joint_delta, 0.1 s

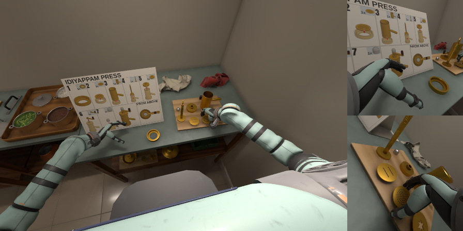R joints 8 44 -25 100 46 -59 34, 432 -290 23, 1 0 -100, 97 23 1, 64, tips 13 1 104, 20 77 105, 5 78 105. L joints 7 39 -25 98 87 -41 28, 417 156 77, -8 -76 -64, -99 11 0, 81, tips 13 9 103, 20 -88 104, 6 -89 105. Torso joints 362. Base. Head -13 54. Camera 75 -15 662, 55 -13 -83, -22 -98 1

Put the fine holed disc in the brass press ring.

R502502499501508492503499t500500500i500500500m500500501 L501500500500500500501500t500500500m500500500 B500500500
